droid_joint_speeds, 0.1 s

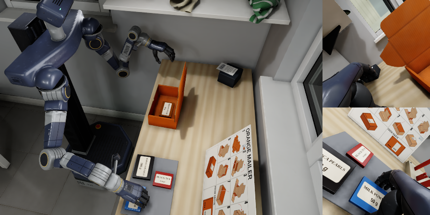R joints 75 55 -56 76 58 -73 -19, 515 -494 825, 0 0 -100, 100 4 0, 70, tips 15 5 125, 21 90 125, 4 90 125, -13 92 122, -28 93 108. L joints 35 30 -15 127 27 -93 -5, 486 263 976, 42 -4 -91, -90 8 -42, 72, tips 15 -3 124, 21 -91 125, 4 -91 126, -13 -91 121, -27 -89 109. Torso joints 486. Base. Camera 723 -834 1872, -15 63 -76, 97 22 -1

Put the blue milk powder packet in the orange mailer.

[0.00, 0.00, 0.00, 0.00, 0.00, 0.00, 0.00, 0.35, -0.001, 0.069, -0.001, 0.001, -0.038, 0.013, 0.000, -0.024, 0.000, 0.000, 0.000, 0.000, 0.000, -0.013, 0.006, 0.00, 0.00, 0.00, 0.00, 0.00, 0.00, 0.00, 0.24, 0.000, 0.000, 0.000, 0.000, 0.000, 0.000, 0.000, 0.000, 0.000, 0.000, 0.000, 0.000, 0.000, 0.000, 0.000, 0.000, 0.000, 0.000, 0.00]
